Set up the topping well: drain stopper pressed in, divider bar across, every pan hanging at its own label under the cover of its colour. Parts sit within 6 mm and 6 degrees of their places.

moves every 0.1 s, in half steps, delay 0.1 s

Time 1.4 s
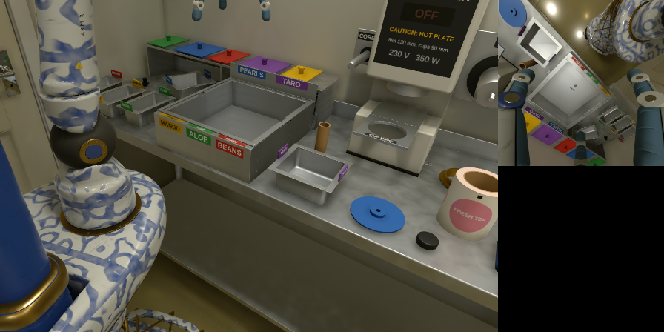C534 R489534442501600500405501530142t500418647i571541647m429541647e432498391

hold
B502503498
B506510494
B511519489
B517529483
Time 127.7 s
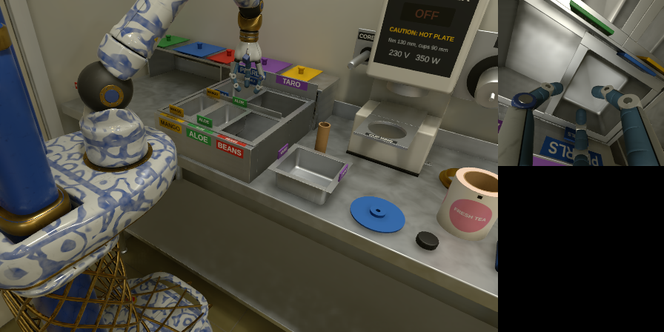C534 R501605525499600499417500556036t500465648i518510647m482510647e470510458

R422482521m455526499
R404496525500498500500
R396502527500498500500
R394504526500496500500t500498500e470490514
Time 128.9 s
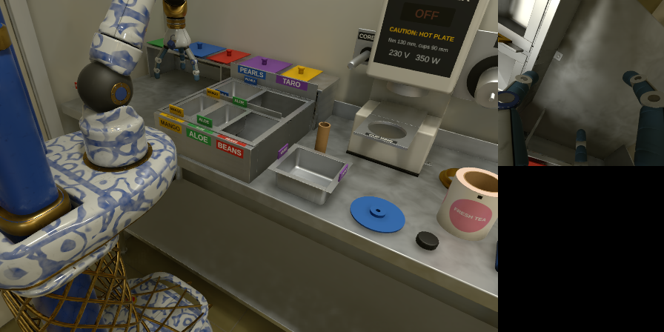C534 R440603541500600499415500552136t500424646i566538647m435538647e448504468

R397504526
R394502526502498501500
R394504526502498501500
R396504527502496501500
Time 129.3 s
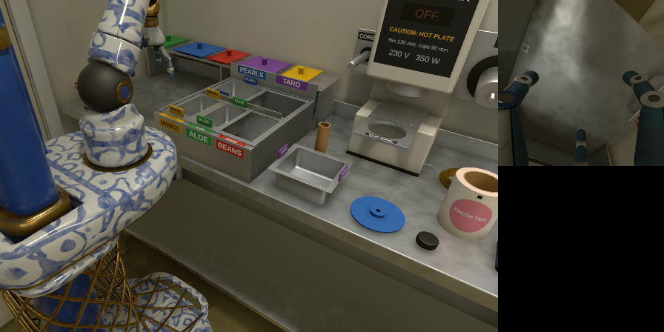C534 R417603546500600499414501551136t500424646i566538647m435538647e440507476

R396504527
R394502526502498501500
R394502526502498501500
R397504526502496501500
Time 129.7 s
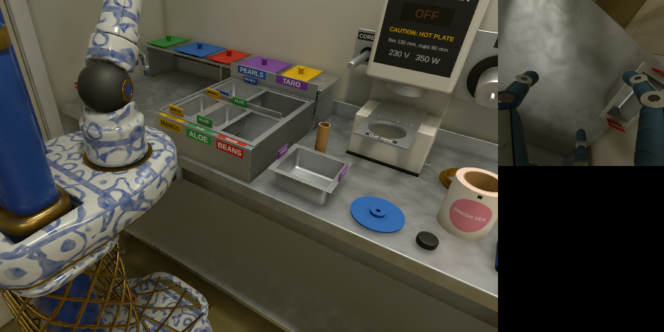C534 R394604552500600500413500549136t500424646i566538647m435538647e429513485

R407512524
R422520521
R453530512
R479532505
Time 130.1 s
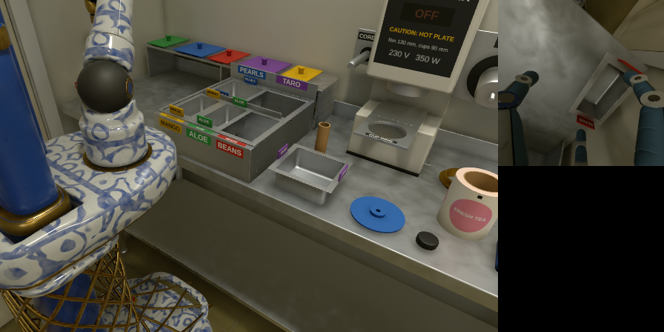C534 R374607558500600500412500547136t500424646i566538647m435538647e417522492

R495520502
hold
hold
hold
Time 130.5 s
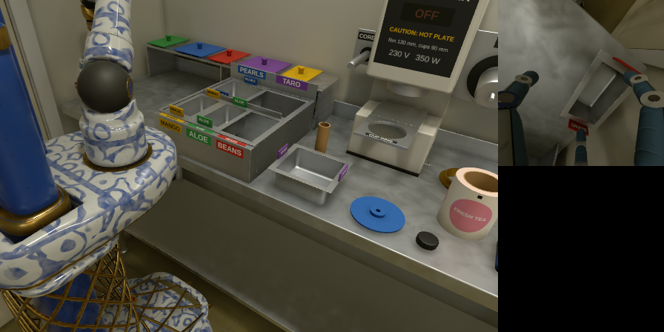C534 R371611558500600500412500547136t500424646i566538647m435538647e415525494

hold
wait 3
R502510505
R502522510
R500534509498500499500
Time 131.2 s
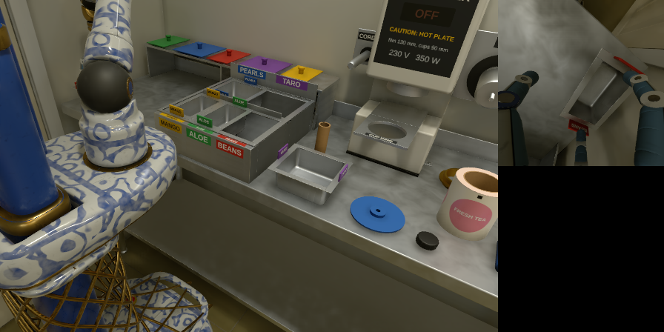C534 R372613559500600500412500547136t500424646i566538647m435538647e415525494

R501540507
R500536504
R500526500
R498512499
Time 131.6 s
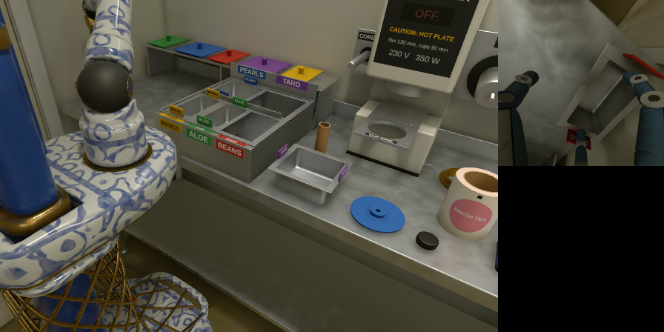C534 R372620561500600499412501547136t500424646i566538647m435538647e414530497

hold
hold
R503500499
Ri507504499m493504499
Ri516509493m484509493
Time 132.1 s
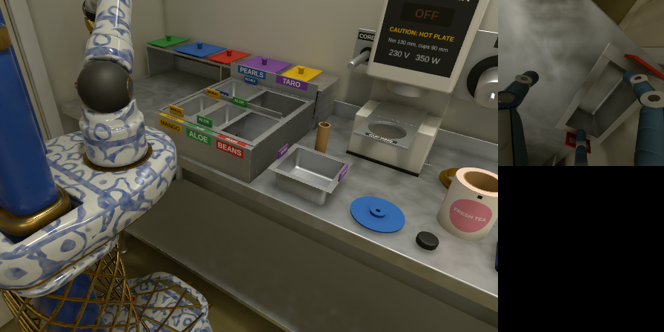C534 R372621560500600500412500547136t500424646i566538647m435538647e414530497

Ri518510491m482510491
Ri517510490m483509490
Ri517509488m482509488
Ri522509485m479508486
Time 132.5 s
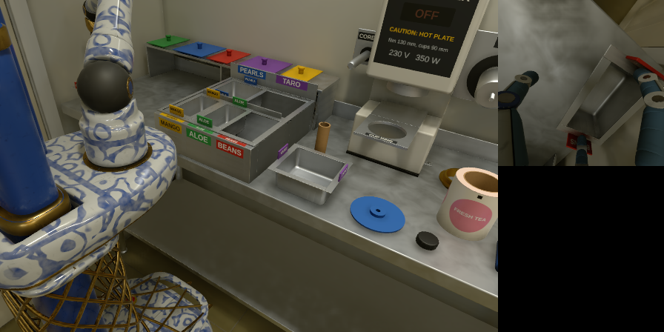C534 R372622560500600499412501547142t500424646i576546643m425546643e414530497

Ri524505483m477505485
Ri526501483m475501484
Ri528498482m472497484
Ri522493489
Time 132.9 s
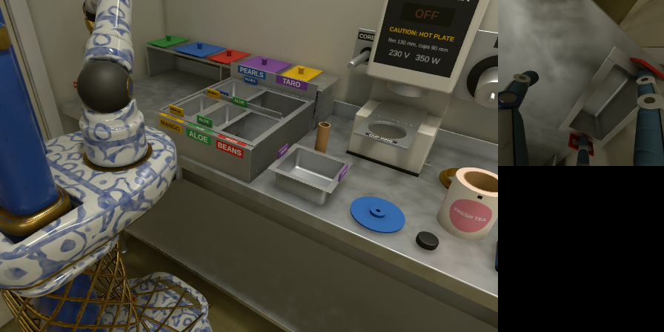C534 R372622560500600499412501547142t500424646i575550644m425549643e414530497

hold
hold
hold
R503480499501502498500e507492495
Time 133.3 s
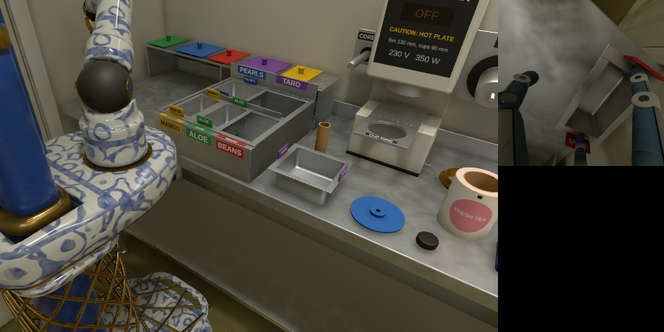C534 R372621560500600499412500547142t500424646i574542647m424542644e414530497

R508460493501506498500
R529448479503524499500
R553444462503542499500
R570450451500556500500
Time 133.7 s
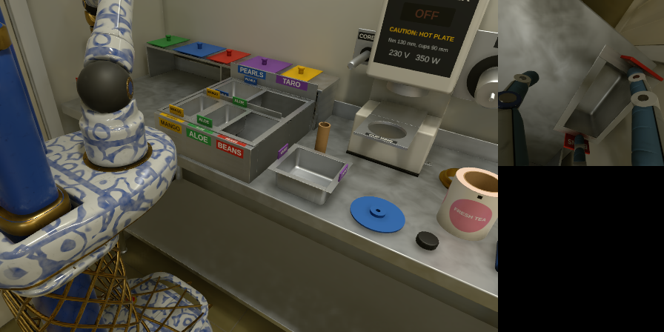C534 R374615558500600500416500554142t500424646i573540648m422541644e417525494

R579458444500564500500
R581460443500566500500
R581460443500566500500
R581462443498566499500
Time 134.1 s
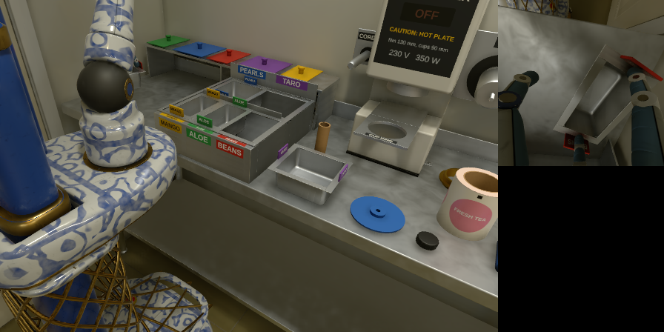C534 R390605547500600501448499585142t500424646i572540648m422541644e425509481

R581462443498566499500
R581460443500566500500
R582460441500566500500
R583462444500566500500
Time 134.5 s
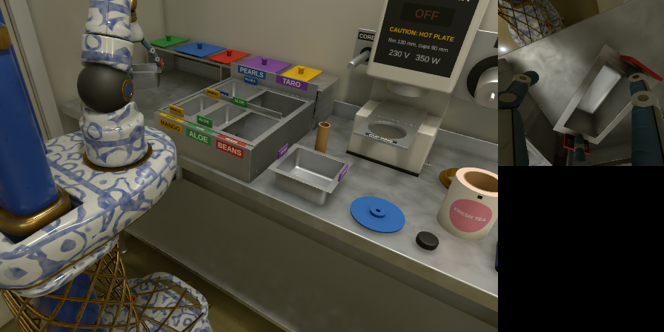C534 R408597535501600501495499600142t500424646i572540648m422541644e428498464

R582462446500566500500
R581462443500566500500
R582464441500566500500
R585468440500566500500
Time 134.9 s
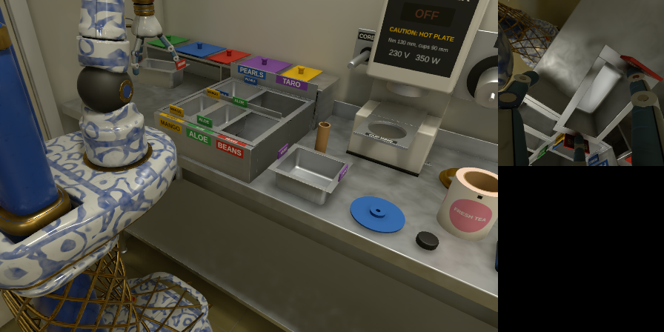C534 R425590523501600502543498590142t500424646i572539648m422541644e428491448

R588472439500566500500
R588476438498564499500
R590480438498564499500
R590484438500562500500
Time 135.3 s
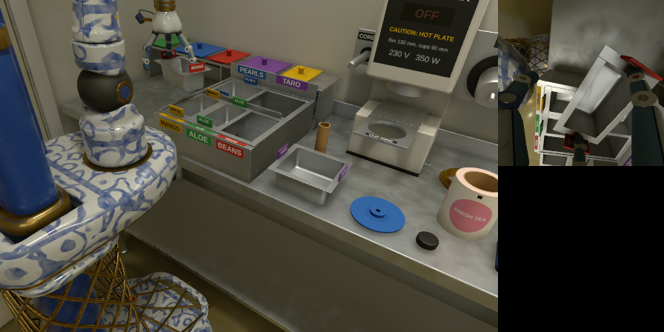C534 R444584509501600502581498559142t500424646i572539648m422541644e426489435

R591488437500562500500
R591492437498560499500
R591496437498558499500
R593500438498558499500
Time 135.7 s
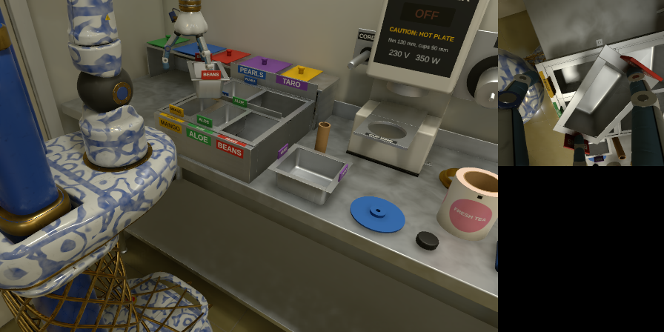C534 R464581496500600502599499516142t500424646i572539648m422541644e426488429

R593502438498558499500
R593504438498556499500
R590504438498554499500
R581510443498550499500
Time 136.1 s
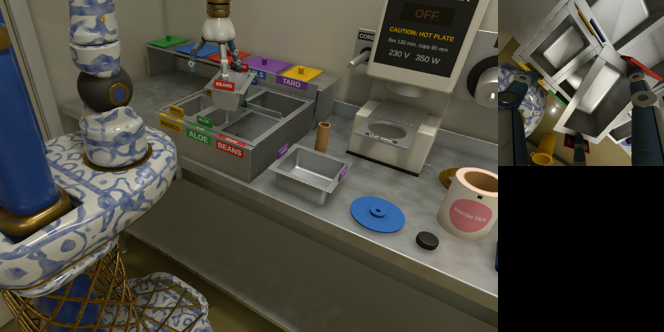C534 R483582482500600501596500473142t500424646i572539648m422541644e429488429

R569520453498542499500
R545528469498526499500
R523530487499512497500
R505520498
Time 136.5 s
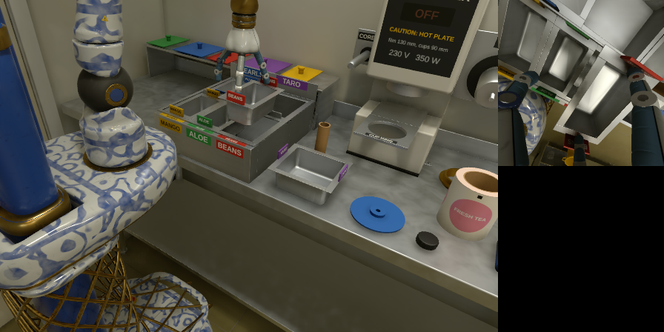C534 R498586472499600501584501446142t500424646i572539648m422541644e435489433

R499506502
hold
hold
R500516500505500496500
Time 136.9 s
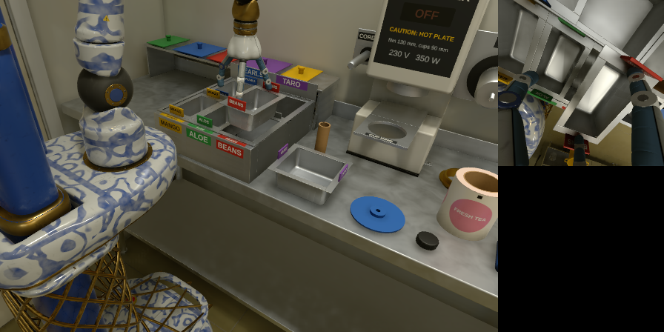C534 R498589471500600501583500444142t500424646i572539648m422541644e436489434

R500536500508500493500
R498550499507500495500
R499556497
R499556497
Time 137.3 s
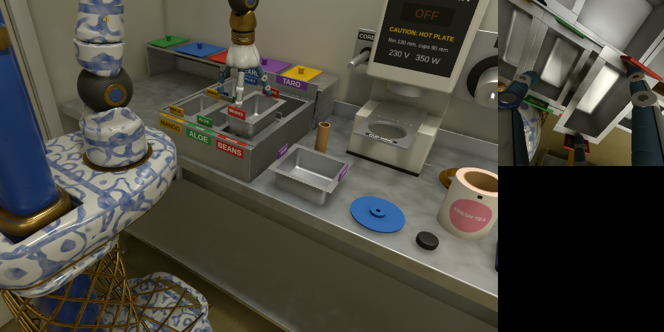C534 R498596471503600505583500444142t500424646i572539648m422541644e437489434

R498548499
R500530500
R503514504
R503506504
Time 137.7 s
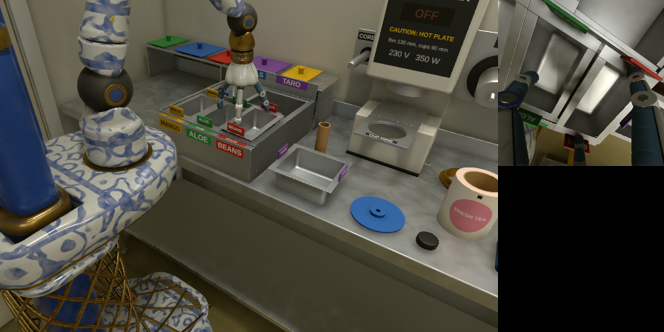C534 R498606471503600505583500444142t500424646i572539648m422541644e441491438

R503506504
R503508504
R502508501
R498504499
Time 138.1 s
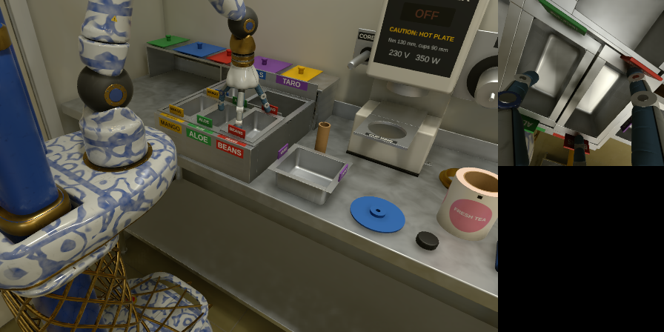C534 R499608472503600505583500444142t500424646i572539648m422541644e443491439

R499502497
hold
R500502500
hold
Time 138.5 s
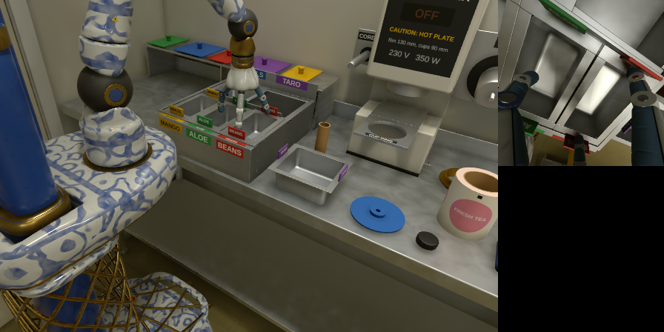C534 R499609472504600505583500444142t500424646i572539648m422541644e443492440

hold
R500502500i497500499m510499503
Ri495499498m512497503
R500502500
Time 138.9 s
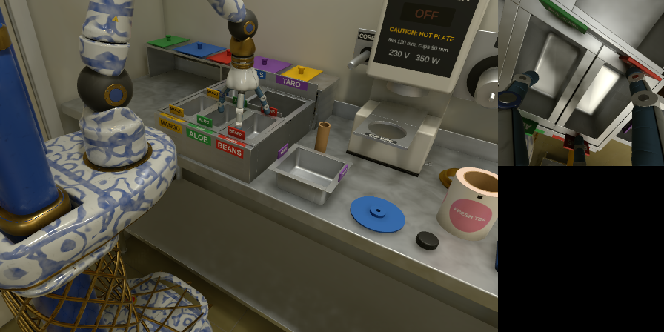C534 R499609472503600504583500444142t500424646i572539648m423541644e444492440

R500498500i496500499m508497502
R501478498t500503501i497499501m506497502
R505460494500494500500t500512502i485492504m517491504
R525458482500482500500t500521503i474485505m527485504
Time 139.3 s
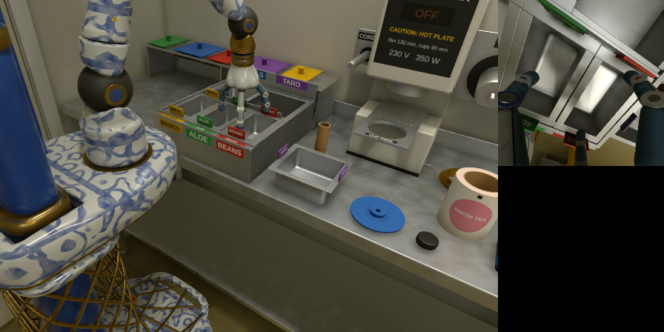C534 R499606472504600505583500445135t500425647i566538647m435537647e443491439

R548470468498468499500t500500501i497499500m502499500
R571488453496452498500t500490498i510506497m489507497
R585502440496440498500
R586510434496436498500m490506497
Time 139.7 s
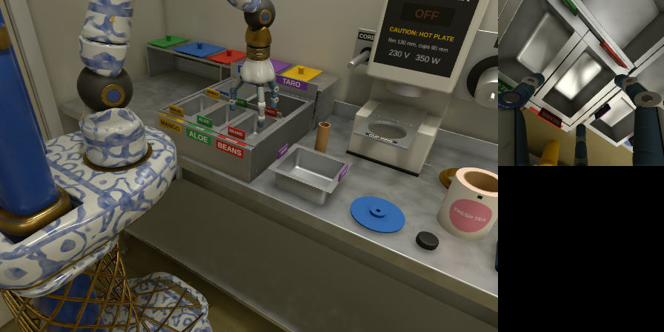C534 R510601464503600504595498470123t500428648i559534649m441534649e445492437

R580510433496434498500
R568508434496432498500t500499500
R557508433496432498500
R546508432496432498500
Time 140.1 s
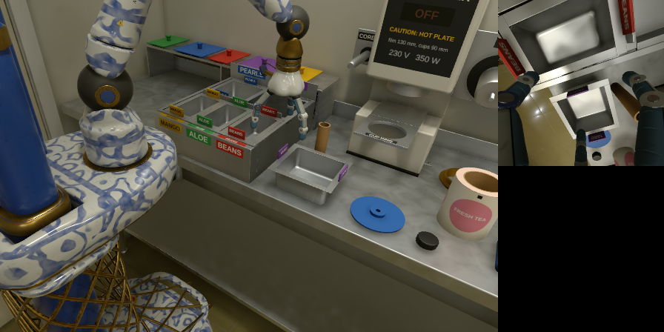C534 R526603449501600503598498519135t500424647i565537647m435538647e457496437

R539508432496434498500
R537508433498434499500
R536508435498434499500
R532514442498442499500
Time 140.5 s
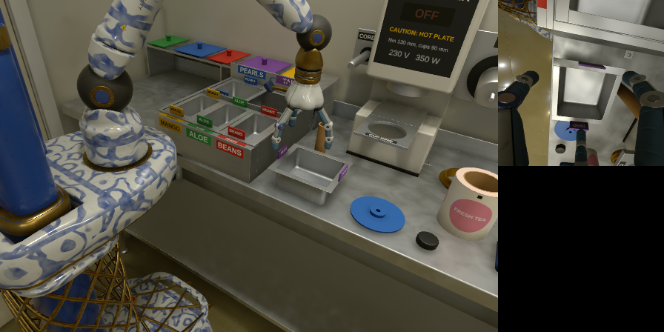C534 R535605434500600502577499564135t500424647i565538647m435538647e465499431

R525520452498452499500
R516530470499470497500
R507534486499486497500
R502522496
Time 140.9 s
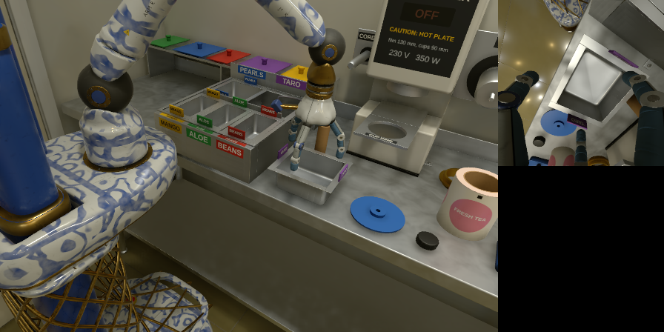C534 R540610426500600501555499584135t500424647i565538647m435538647e471503427

R500508500
R500500500500500500500
hold
hold
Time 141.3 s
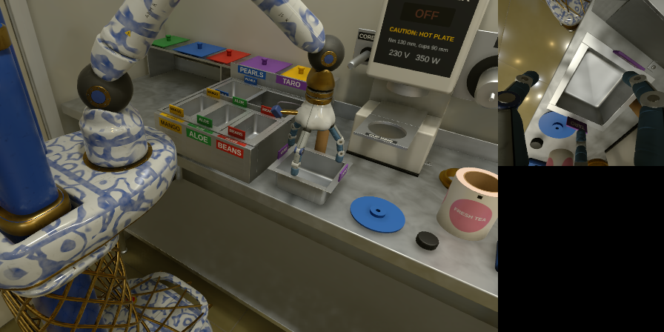C534 R540612425500600501553499584135t500424647i565538647m435538647e473504426

R495520497500502500500
R491540495497502501500
R495546497497502501500
R500538500
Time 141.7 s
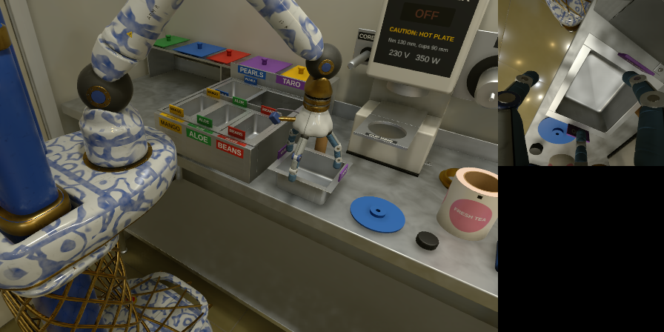C534 R539618425500600500554500584135t500424647i565538647m435538647e474505427

R500522500
R500508500
hold
hold
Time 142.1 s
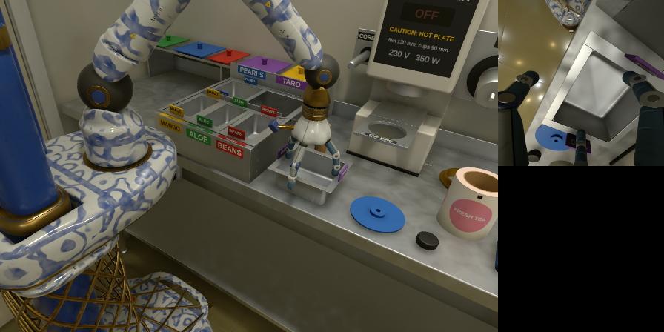C534 R539622425500600500555500584135t500424647i565538647m434538646e477507427

Ri512507496m489507496
Ri518511491m480512490
Ri518510491m479512488
Ri515509491m485508491
R500498500i518507489m481507488
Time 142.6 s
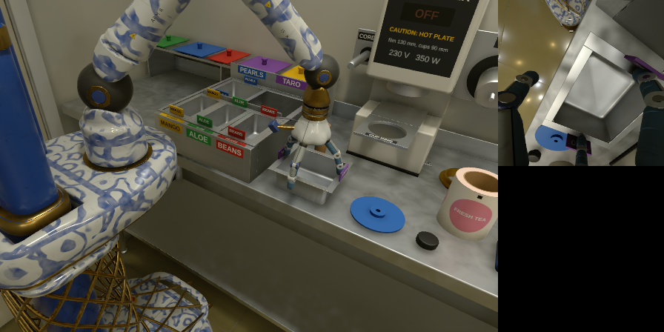C534 R539622425500600500555500584142t500424647i575545643m424546642e477507427

Ri522506486m480504488
Ri525503484m477502486
Ri527500483m475499485
Ri528498483m474497485
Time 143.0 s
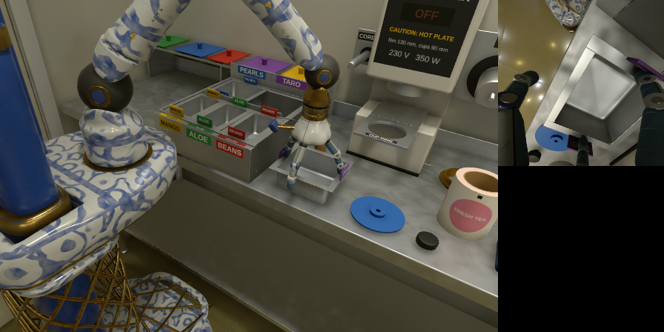C534 R539622425500600500555501584142t500424647i575548643m424549642e477507427

Ri528498483m473497484
hold
hold
R498480499
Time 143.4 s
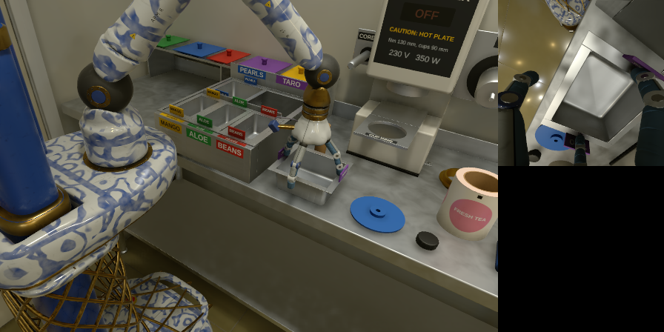C534 R539622425500600500555500584142t500424647i575541644m424541644e477507427

R496458500500504500500
R489432499501512498500
R480416499501520498500
R470406498500528500500
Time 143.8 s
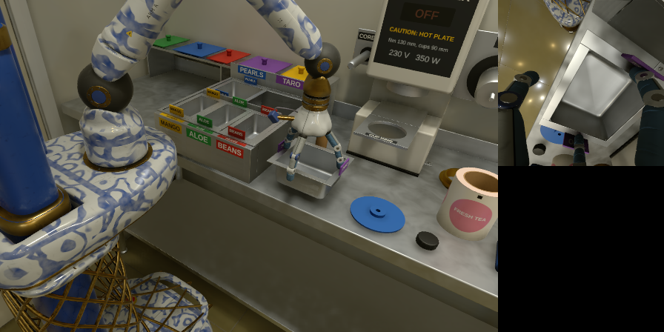C534 R538614425500600500558500581142t500424647i575540644m424540644e472503427

R465406498500534500500
R465410502500536500500
R466416509502536501500
R469428520502538501500
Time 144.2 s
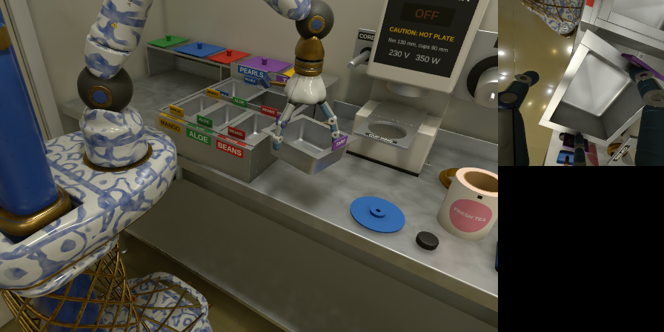C534 R531594425501600500575499566142t500424647i575540644m424539644e458495427

R474440534500538500500
R479454550500536500500
R482466565502536501500
R486480580502536501500
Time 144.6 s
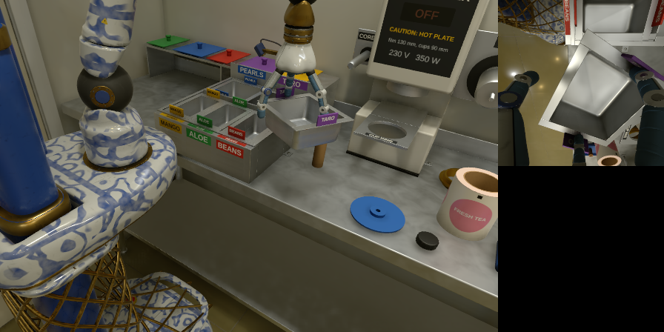C534 R525581432502600500591498542142t500424647i575540644m424539644e448491428

R487494590502536501500
R489500600502536501500
R492504604502536501500
R492504606502536501500
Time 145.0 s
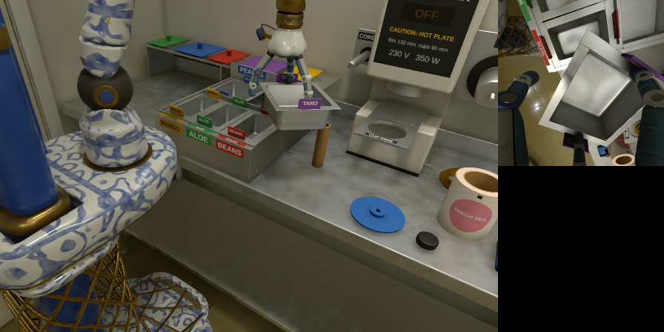C534 R523579451501600500599499516142t500424647i575540644m424539644e446491432

R492504604500536500500
R492504604500536500500
R490504603502536501500e522514532
R492504604503536499500
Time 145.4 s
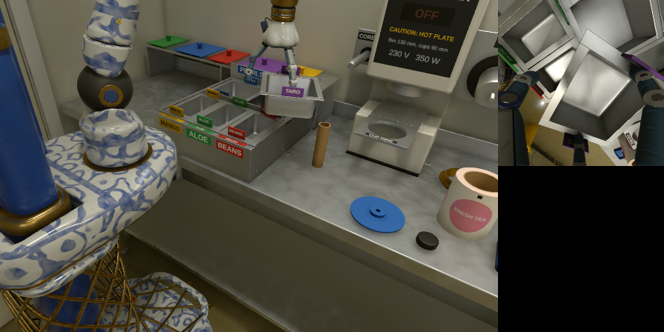C534 R521580473500600499599499488142t500424647i575540644m424539644e451494440

R492502604503536499500
R491502605503536499500
R493506602500536500500
R494512591500532500500
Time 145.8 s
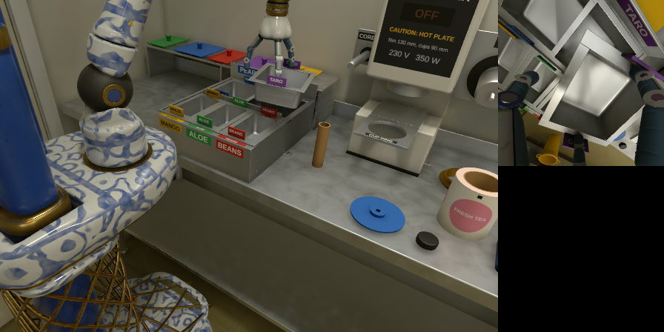C534 R519581496500600500592500462142t500424647i575540644m424539644e456498449

R494520578501526498500
R496528547503516499500
R497530519
R501520503501502498500
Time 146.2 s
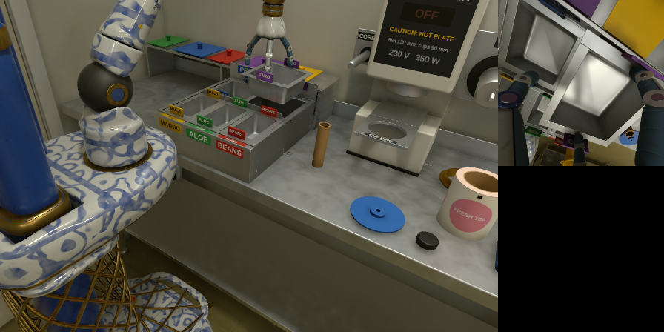C534 R518586513500600500583500445142t500424647i575540644m424539644e459504459

hold
hold
hold
hold
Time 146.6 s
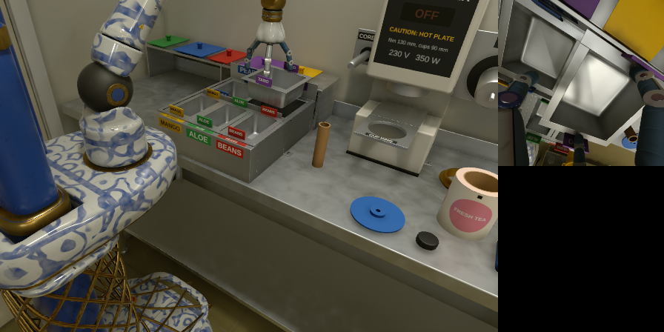C534 R518589513500600500583500444142t500424647i575540644m424539644e460505460

R498498499
R500504500
R505518498
R508532497497500501500
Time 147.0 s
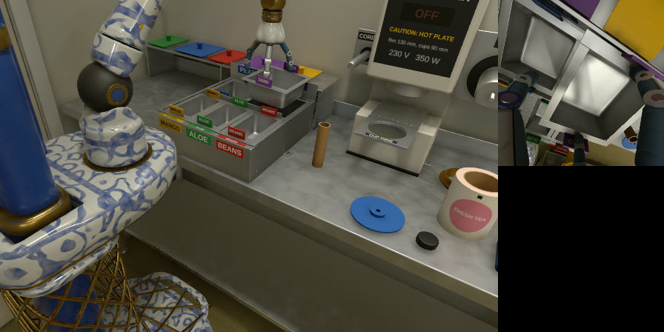C534 R518589513500600500583500444142t500424647i575540644m424539644e460505460

R507542499
R504546502
R503546504
R501544503
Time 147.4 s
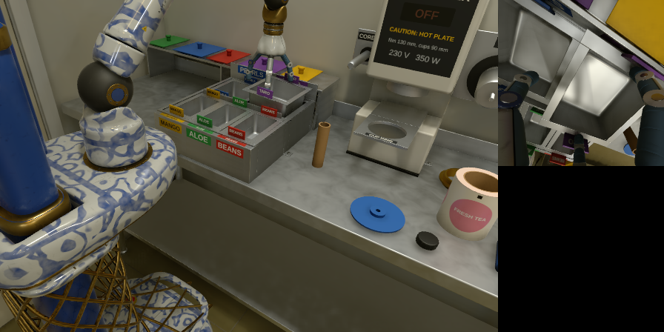C534 R519599513500600499583500444142t500424647i575540644m424539644e462507462

R501538503
R500528500
R499516497
R497508496
